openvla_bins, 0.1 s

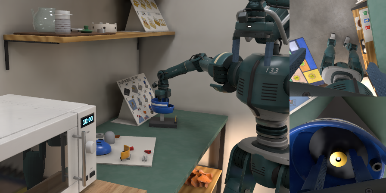R 110 74 2123, -2 98 20, 62 -15 77, 40. L 339 -115 1099, -2 98 21, -60 -18 78, 110. Base. Camera 619, 2 -98 -21

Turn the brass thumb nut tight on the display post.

128 128 128 129 85 119 94 128 128 128 128 128 128 255 128 128 128
